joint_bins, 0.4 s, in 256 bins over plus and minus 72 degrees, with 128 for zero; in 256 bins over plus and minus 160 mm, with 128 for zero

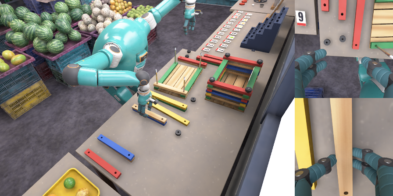R joints 89 114 -67 130 -80 74 -41, 371 -379 831, -1 0 -100, -14 -99 0, 22, tips 0 -19 145, 12 20 146, -12 20 146. L joints 132 92 -70 121 -60 103 -35, 394 254 1020, 0 0 -100, -15 -99 0, 61, tips 0 40 145, 12 -39 147, -12 -39 147. Torso joints 355. Base. Camera 745 -940 1585, -39 61 -69, 89 45 -10

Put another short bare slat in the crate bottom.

130 129 131 128 132 132 128 15 128 127 129 128 129 129 128 128 128 128 128 128 128 128 128 128 125 128 128 128 128 128 128 128 128 128 128 128 128 128
